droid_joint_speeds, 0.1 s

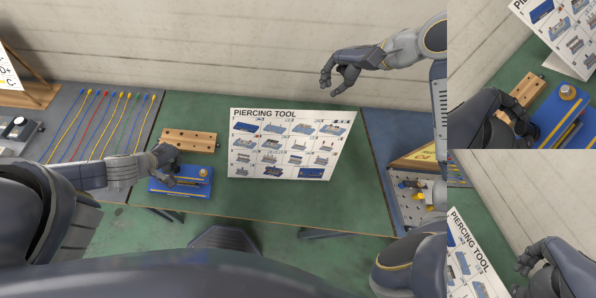R joints 51 66 -52 100 66 -91 2, 513 -219 394, 0 0 -100, 87 50 0, 17, tips 15 31 125, 23 63 125, 6 63 125, -10 40 66, -21 39 60. L joints 85 75 -140 127 5 -43 70, 328 214 155, 0 -1 -100, -97 25 0, 18, tips 16 -29 125, 24 -63 126, 6 -63 126, -9 -40 59, -21 -40 53. Torso joints 783. Base. Head 8 62. Camera 97 9 765, 46 7 -88, 14 -99 0

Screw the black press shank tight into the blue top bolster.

[0.00, 0.00, 0.00, 0.00, 0.00, 0.00, 0.00, 0.82, 0.000, 0.000, 0.000, 0.000, 0.000, 0.000, 0.000, 0.000, 0.000, 0.000, 0.000, 0.000, 0.000, 0.000, 0.000, 0.16, -0.40, 0.02, 0.08, -0.17, -0.64, 0.22, 0.79, -0.004, 0.014, 0.001, -0.001, -0.016, 0.004, 0.000, -0.021, 0.001, 0.000, 0.000, 0.000, 0.000, 0.000, 0.000, 0.000, 0.000, 0.000, 0.00, 0.00, 0.00]
